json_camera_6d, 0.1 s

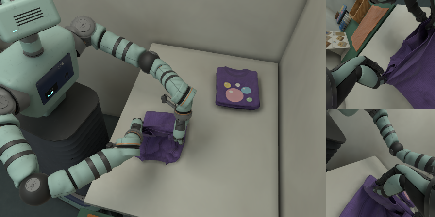R -97 86 1089, 6 30 95, 17 -94 29, 0, tips 13 30 105, 19 41 105, 3 41 105. L 65 107 1073, 14 37 92, 18 -92 34, 0, tips 14 -35 102, 18 -47 104, 3 -47 104. Base. Camera 1018, 0 -62 -79
{"right": {"position": [-0.097, 0.086, 1.089], "rotation": [-0.984, -0.143, 0.109, 0.169, -0.942, 0.289], "gripper": 0.000, "thumb": [0.013, 0.030, 0.105], "index": [0.019, 0.041, 0.105], "middle": [0.003, 0.041, 0.105]}, "left": {"position": [0.065, 0.107, 1.073], "rotation": [-0.973, -0.116, 0.197, 0.179, -0.923, 0.341], "gripper": 0.000, "thumb": [0.014, -0.035, 0.102], "index": [0.018, -0.047, 0.104], "middle": [0.003, -0.047, 0.104]}, "base": [0.000, 0.000, 0.000]}

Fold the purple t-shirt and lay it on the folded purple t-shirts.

{"right": {"position": [-0.102, 0.107, 1.097], "rotation": [-0.984, -0.143, 0.108, 0.166, -0.955, 0.246], "gripper": 0.000, "thumb": [0.015, 0.048, 0.098], "index": [0.016, 0.030, 0.100], "middle": [0.004, 0.036, 0.102]}, "left": {"position": [0.062, 0.128, 1.080], "rotation": [-0.970, -0.102, 0.220, 0.169, -0.935, 0.311], "gripper": 0.000, "thumb": [0.014, -0.045, 0.098], "index": [0.017, -0.040, 0.101], "middle": [0.004, -0.045, 0.104]}, "base": [0.000, 0.000, 0.000]}
